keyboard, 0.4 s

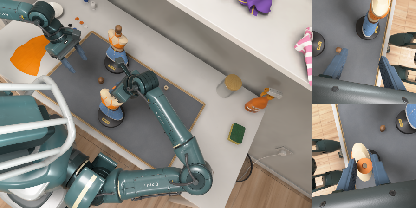R -7 774 356, -42 87 28, 56 1 83, 28. L -152 787 453, 43 86 -26, -52 -1 -86, 59. Base. Camera 1074, 17 92 36, 98 -18 0

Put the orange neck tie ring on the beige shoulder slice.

R> a10 f5 s3 q2 x3
